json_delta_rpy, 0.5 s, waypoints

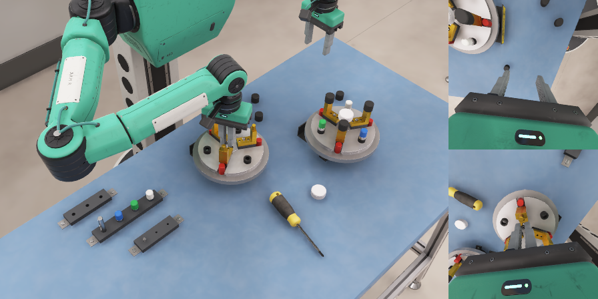R 458 -149 140, 0 0 -100, -86 -51 0, 8. L 394 239 198, 0 0 -100, -100 0 0, 56. Base. Camera 1135 -741 1116, -50 43 -75, 66 75 0

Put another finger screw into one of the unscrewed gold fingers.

{"right": {"position": {"x": 0.4, "y": -0.6, "z": -9.5}, "grip": 0.00}, "left": {"position": {"x": -0.1, "y": -0.1, "z": 0.0}}, "base": {"forward": 0.1, "left": -0.2, "turn_left": 0.0}}
